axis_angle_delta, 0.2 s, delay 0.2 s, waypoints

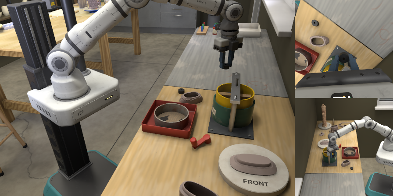R 556 478 173, 0 0 -100, 46 89 0, 30. Base. Camera 960 -452 594, -60 62 -51, 75 66 -6

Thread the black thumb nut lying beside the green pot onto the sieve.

position: 5.5 -2.4 3.5; rotation: 0.00 0.00 1.00 38.7; gripper: 2.1
